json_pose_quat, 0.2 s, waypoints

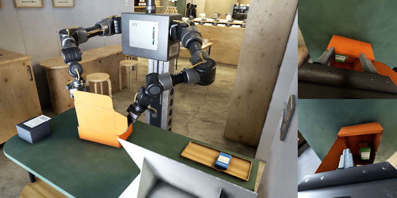R 614 -31 153, 14 35 -93, -94 -24 -23, 0. L 516 178 84, 11 -45 -89, 97 25 0, 80. Base. Camera 1262 775 672, -77 -49 -42, -55 84 2
{"right": {"position": [0.614, -0.031, 0.153], "rotation": [0.184, -0.787, 0.587, 0.051], "gripper": 0.000}, "left": {"position": [0.516, 0.178, 0.084], "rotation": [0.185, 0.596, 0.767, -0.146], "gripper": 0.080}, "base": [0.000, 0.000, 0.000]}

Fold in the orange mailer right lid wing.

{"right": {"position": [0.612, -0.065, 0.152], "rotation": [0.161, -0.786, 0.593, 0.070]}, "left": {"position": [0.516, 0.177, 0.070], "rotation": [0.179, 0.598, 0.769, -0.138]}}
